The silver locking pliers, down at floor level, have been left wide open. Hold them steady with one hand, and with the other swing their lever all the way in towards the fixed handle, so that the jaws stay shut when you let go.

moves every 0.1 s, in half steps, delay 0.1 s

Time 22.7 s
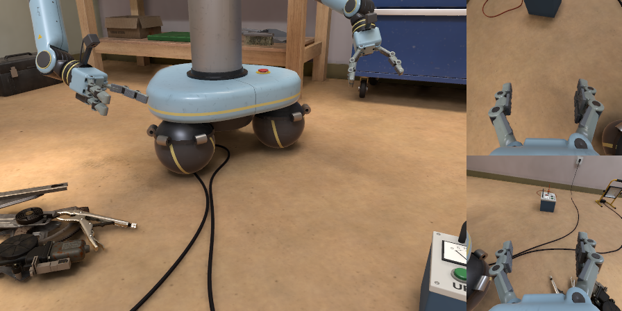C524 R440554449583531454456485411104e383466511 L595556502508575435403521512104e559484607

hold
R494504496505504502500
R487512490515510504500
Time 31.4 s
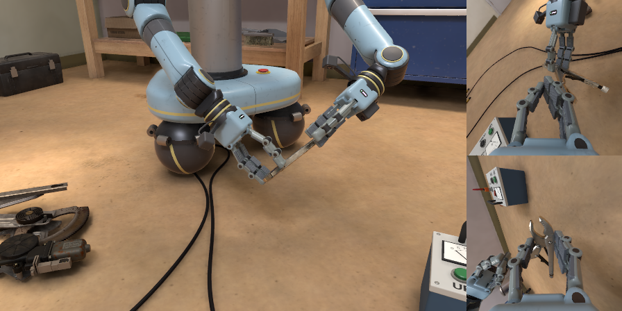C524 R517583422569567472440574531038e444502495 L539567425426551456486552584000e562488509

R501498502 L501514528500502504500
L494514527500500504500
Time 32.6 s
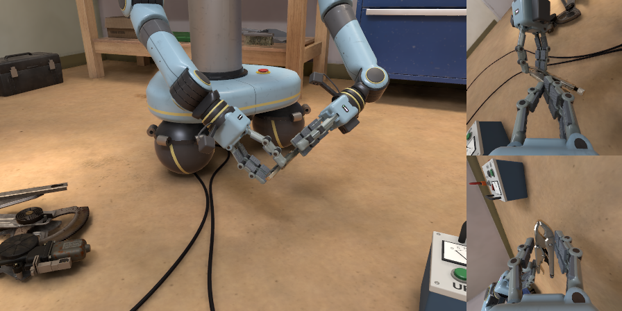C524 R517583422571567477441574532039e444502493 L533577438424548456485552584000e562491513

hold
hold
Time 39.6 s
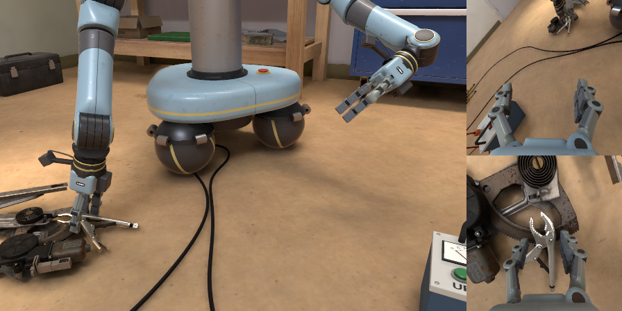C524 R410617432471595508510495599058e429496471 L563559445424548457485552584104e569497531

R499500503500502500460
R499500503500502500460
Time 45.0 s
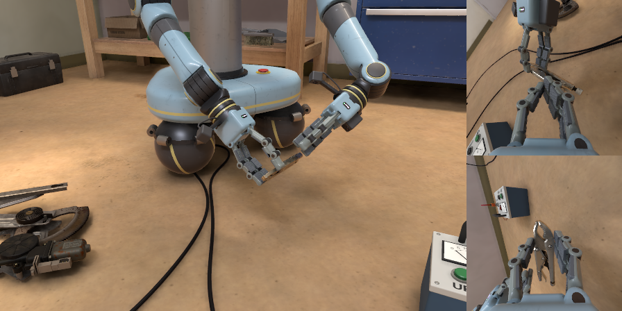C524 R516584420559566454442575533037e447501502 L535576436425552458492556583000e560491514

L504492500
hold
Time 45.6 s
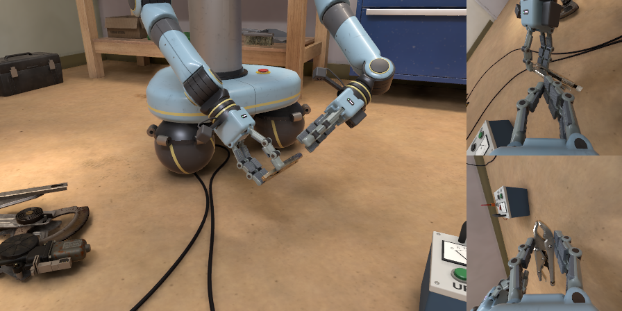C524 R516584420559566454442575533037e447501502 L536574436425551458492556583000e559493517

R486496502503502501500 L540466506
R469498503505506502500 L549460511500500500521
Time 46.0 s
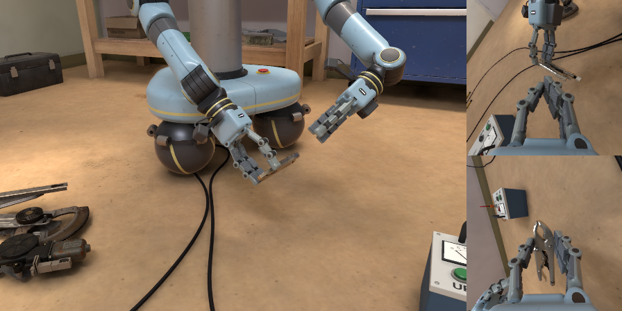C524 R513584421558568455442573535037e445501503 L544568437426552458492556583000e559495522

R389500512517520510500 L558462516499500503536
R374502513520524511500 L554468518500500500540
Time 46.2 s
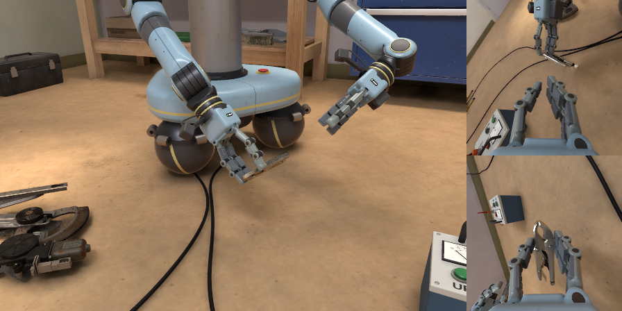C524 R504584421553571455442570541037e440500505 L550564439425552458492556583018e561496525

R368504513521528513500 L548472518500500500531
R368508513521530513500 L540478517500500500538
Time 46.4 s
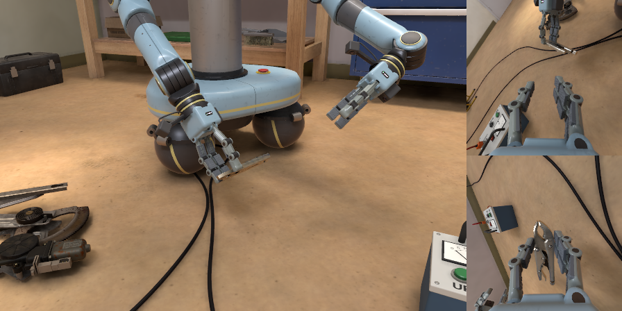C524 R491585423547577456443564551037e431499506 L556560440425552458491555583045e564497528

R368510513522530514500 L530482513
R368512513524532515500 L524486509498500501530
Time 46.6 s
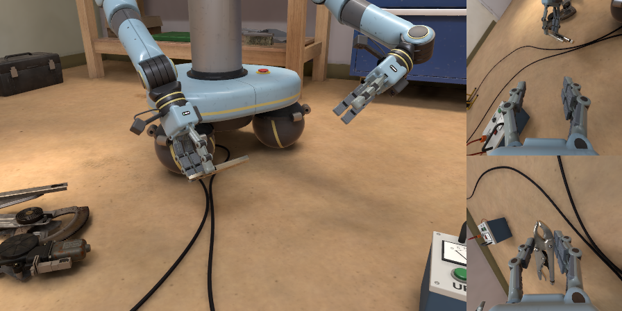C524 R478585424539582457446557561037e423496507 L560558442425552458492555583074e566497530

R366516514527534516500 L517492508
R366520514527536516500 L511496506500500500500
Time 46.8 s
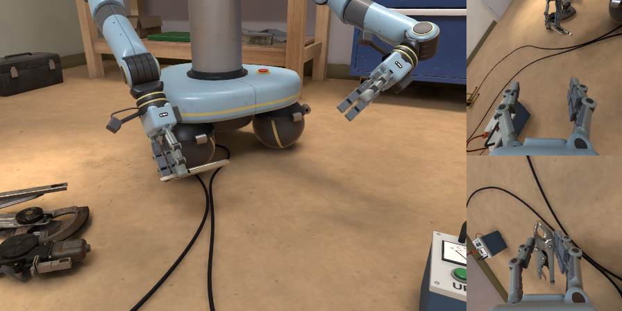C524 R464587426529587461450549572037e415493506 L562557443425551458491556583089e567497531

R367526516528540518500 L505496502
R369530517531544519500
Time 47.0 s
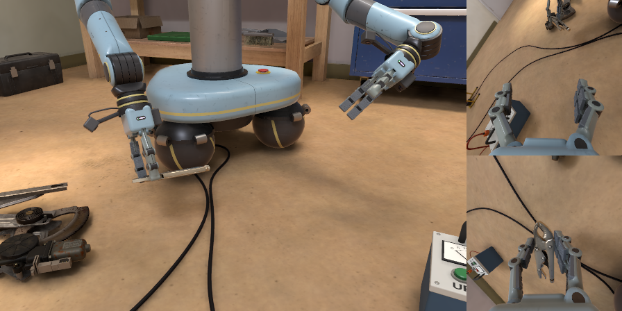C524 R450589427519592467457539582037e408490503 L564556444425551458491556583104e568497531

R373538515533548520500
R379544515536550521500
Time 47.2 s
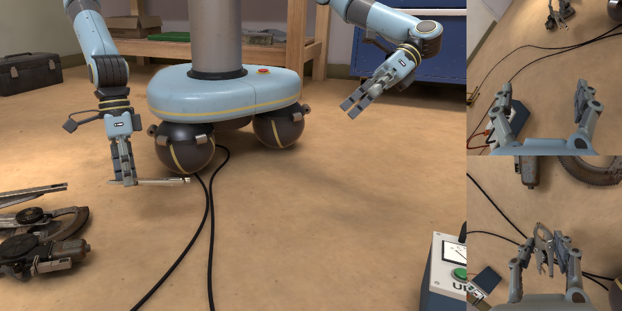C524 R437592429508596474469527591037e405488500 L564556444425551458491555583104e568497531

R396548513536552521500
R417552515532548518500
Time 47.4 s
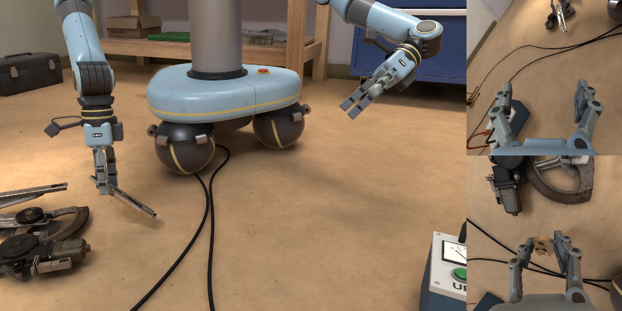C524 R424597430498599486484514598037e404488494 L564556444425552458491555583104e568497531

R439554510524536514500
R453556508516522511500
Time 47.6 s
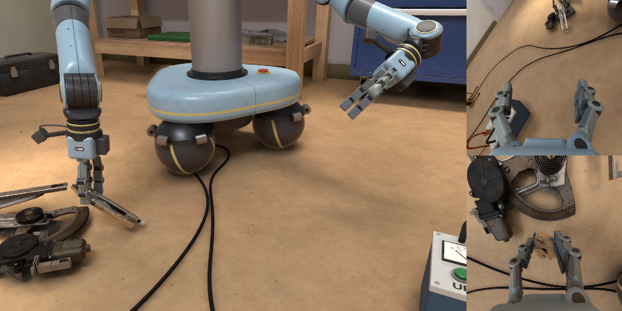C524 R415602431490599499501501600037e407490487 L564556444425552458491556583104e568497531

R473554503
R486548504
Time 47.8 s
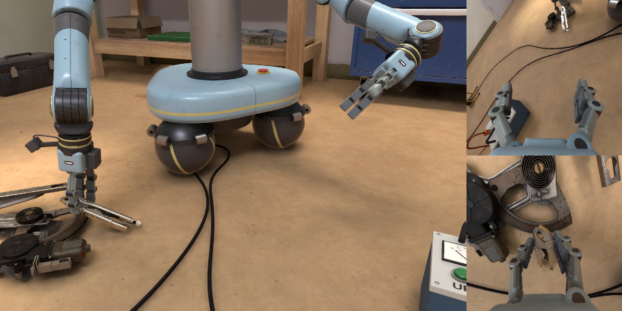C524 R409608432486599506510495599037e413492481 L564556444425552458491555583104e568497531

R495534502
R501520502
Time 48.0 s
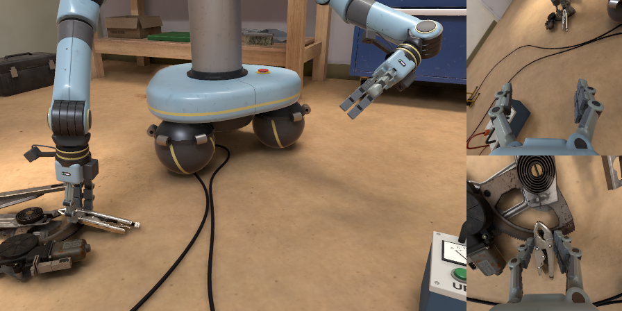C524 R407614432486599507511495599037e418494476 L564556444425552458491555583104e568497531

R502508499
hold
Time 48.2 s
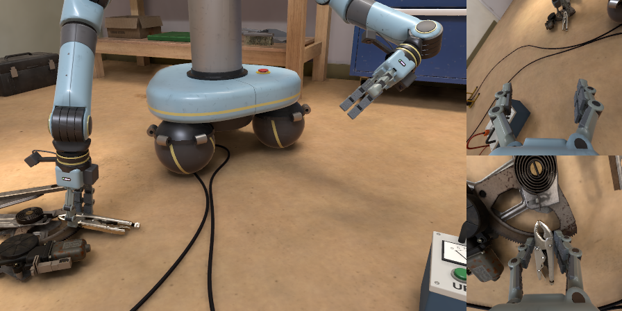C524 R407616432485599507511495599037e420494474 L564556444425551458491556583104e568497531

hold
R501506502498500501521
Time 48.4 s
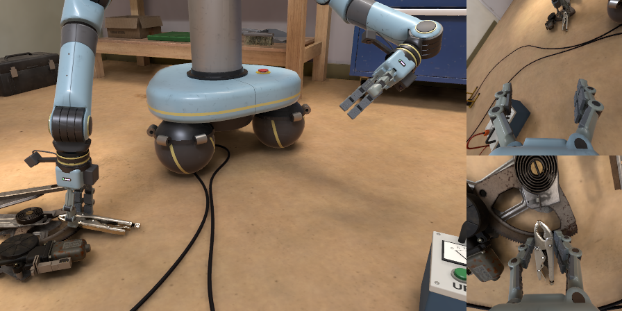C524 R407616432485599507511495599037e421494474 L564556444425551458491556583104e568497531

hold
hold
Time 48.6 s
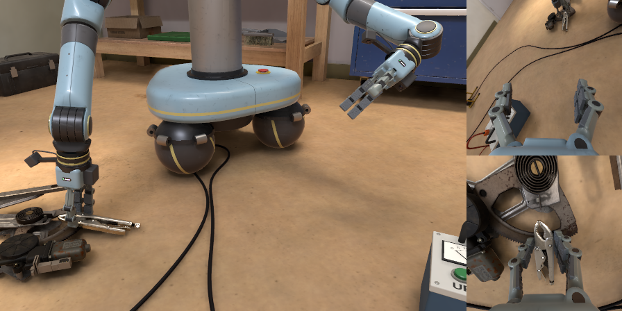C524 R407616432485599507511495599039e421494474 L564556444425551458491556583104e568497531

hold
R500496500500500500505
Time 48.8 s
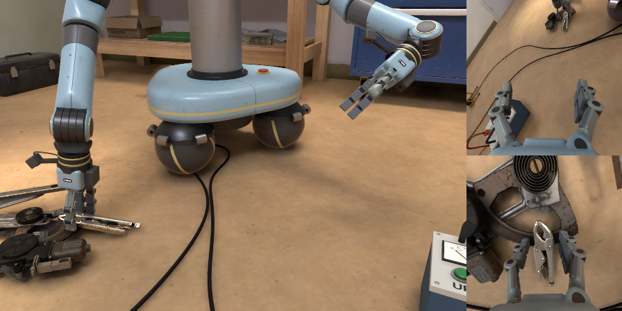C524 R407617432485599506511495599058e421494473 L564556444425551458491556583104e568497531

R502476499
R502454499497500503518
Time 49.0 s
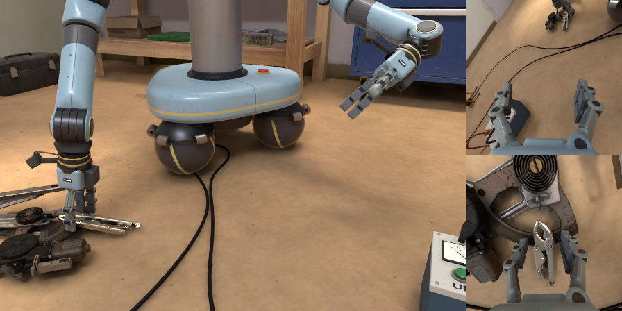C524 R407616432485599506511495599063e421494474 L564556444425551458491556583104e568497531

R503432501485500511500
R503422501471500519528
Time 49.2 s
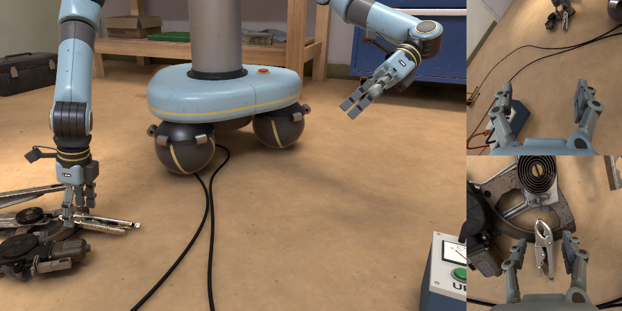C524 R408612432484599506511496599069e416493479 L564556444425551458491556583104e568497531

R501414502461500526500
R501416502458502530514
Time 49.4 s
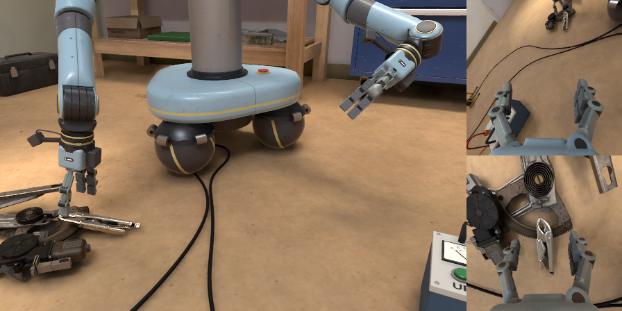C524 R408604432477597497511506599090e409491488 L564556444425551458491556583104e568497531

R500432504468502521500
R500452504481500511500
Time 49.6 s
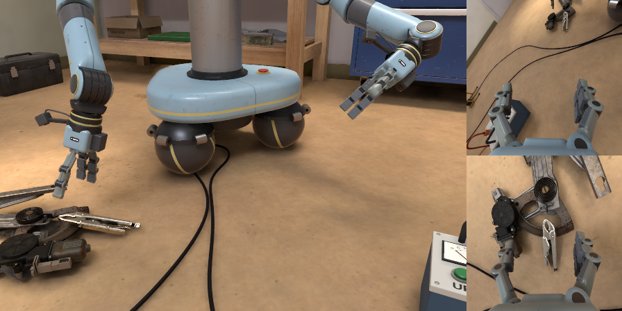C524 R408595433468593483509521597103e405489497 L564556444425551458491556583104e568497531

R501476502
R501490502
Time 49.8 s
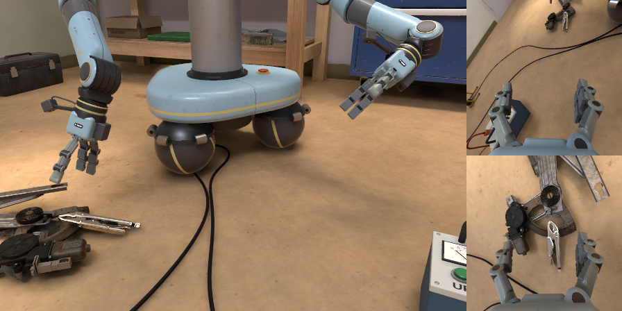C524 R408590433464590476509529595104e403487501 L564556444425551458491556583104e568497531

hold
hold
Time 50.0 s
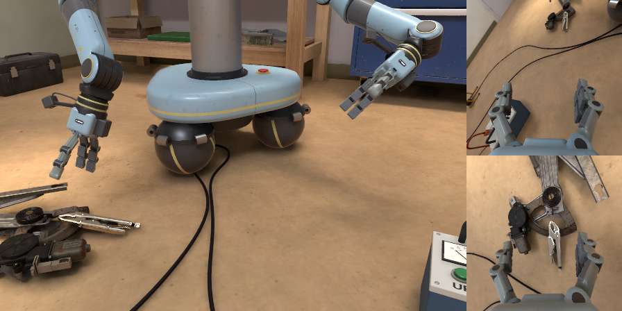C524 R408589433463590475508530595104e402486502 L564556444425551458491556583104e568497531

hold
hold
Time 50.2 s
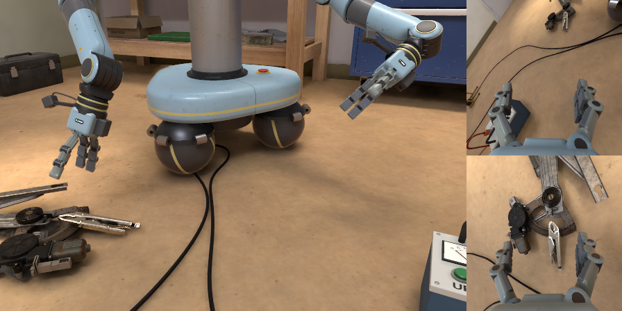C524 R408589433463590475508530595104e402486502 L564556444425551458491556583104e568497531

hold
hold
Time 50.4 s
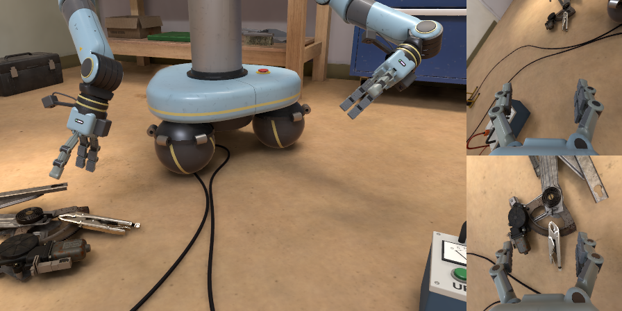C524 R408589433463590475508530595104e402486502 L564556444425551458491556583104e568497531

hold
hold
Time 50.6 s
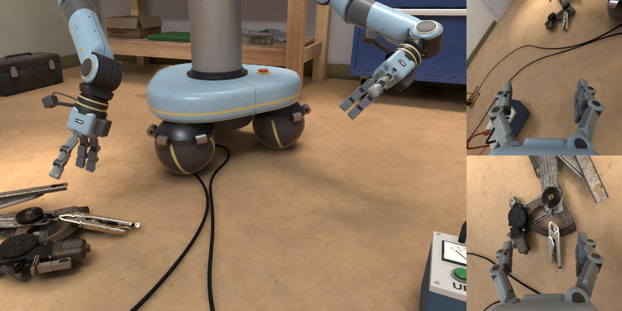C524 R408589433463590475508530595104e402486502 L564556444425551458491556583104e568497531

hold
hold
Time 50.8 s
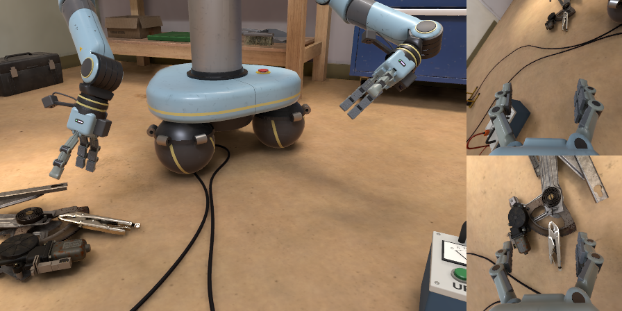C524 R408589433463590475508530595104e402486502 L564556444425551458491556583104e568497531

done
